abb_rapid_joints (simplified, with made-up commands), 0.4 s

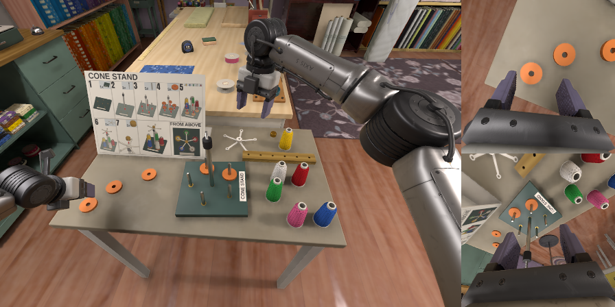R joints 103 28 -91 54 -76 102 -99, 663 -252 280, -8 12 -99, -81 -59 0, 66. L joints 94 41 -109 79 80 -51 36, 692 286 89, 46 -6 -89, -14 -99 0, 66. Torso joints 577. Base. Head -20 47. Camera 235 -27 606, 64 -23 -73, -34 -94 0
T_ROB_R: MoveAbsJ [102.6,28.2,-91.2,53.7,-75.6,101.7,-98.6], v10, fine, tool0;
T_ROB_R: g_MoveTo 65.9;
T_ROB_L: MoveAbsJ [93.9,41.2,-108.8,79.0,79.5,-51.1,36.2], v10, fine, tool0;
T_ROB_L: g_MoveTo 66.0;
Set_torso [576.5];
Set_base [0.0,0.0,0.0];
Set_head [-20.1,47.0];

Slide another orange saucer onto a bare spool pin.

T_ROB_L: MoveAbsJ [89.3,40.3,-108.5,74.6,75.9,-43.6,34.9], v150, fine, tool0;
Set_torso [575.7];
Set_base [-0.1,0.0,0.0];
Set_head [-19.9,47.0];
